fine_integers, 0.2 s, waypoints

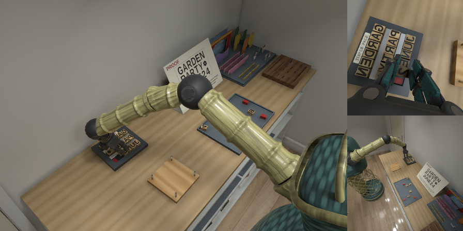R 902 -74 84, 2 -42 -91, -100 -4 0, 31. Base. Camera 124 343 1149, 50 -50 -71, -70 -71 1
90165,-7382,8375,20192,-19466,4466,3108,0,0,0

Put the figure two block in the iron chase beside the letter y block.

90350,-7004,8132,20116,-19530,4436,2328,-2,0,-2
